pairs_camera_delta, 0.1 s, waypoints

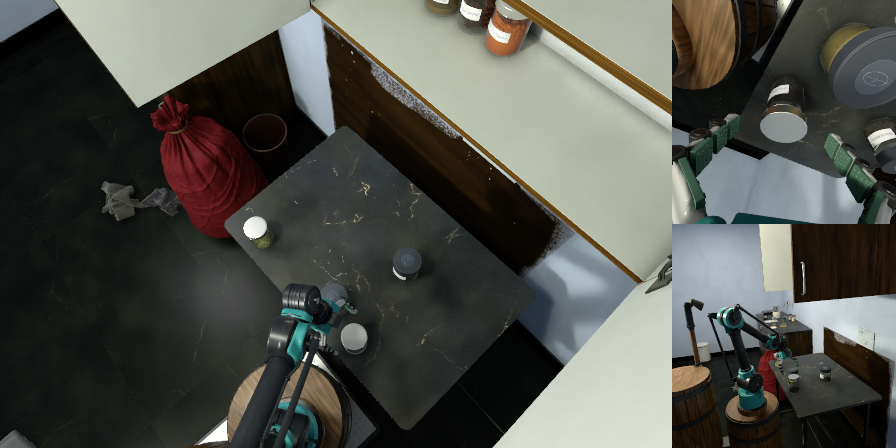R 25 312 1295, 43 50 75, 43 -84 31, 116. Camera 1460, -7 -38 -92

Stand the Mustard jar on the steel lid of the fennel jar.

position x=+14 y=+18 z=+33 rotation rx=+0.0 ry=-0.6 rz=-0.5
